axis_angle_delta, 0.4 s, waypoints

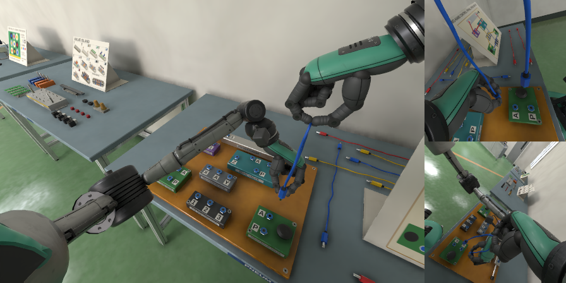R 407 -48 1150, 0 6 -100, 17 98 6, 0, tips 18 39 107, 19 52 108, 6 45 63, -10 43 56, -22 42 51. L 435 -58 925, -34 -5 -94, -16 99 0, 6, tips 15 -35 124, 24 -55 125, 6 -57 125, -10 -40 65, -21 -40 59. Base. Head 18 36. Camera 125 26 1335, 71 24 -66, 30 -95 -3

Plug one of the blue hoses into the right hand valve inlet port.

right position: -4.9 1.7 -0.7; rotation: -0.12 0.45 0.88 1.0; thumb: 0.1 0.8 -0.5; index: 0.1 -0.6 -0.4; middle: 0.0 0.0 0.0; ring: 0.0 0.0 0.0; little: 0.1 0.0 0.0
left position: -6.6 2.5 -0.2; rotation: 0.09 -0.48 0.88 1.9; gripper: 0.0; thumb: 0.2 -1.6 -0.5; index: -0.2 0.8 -0.3; middle: 0.0 0.8 -0.4; ring: 0.0 0.0 -0.4; little: 0.1 -0.1 -0.4
base: 0.0 0.0 0.0
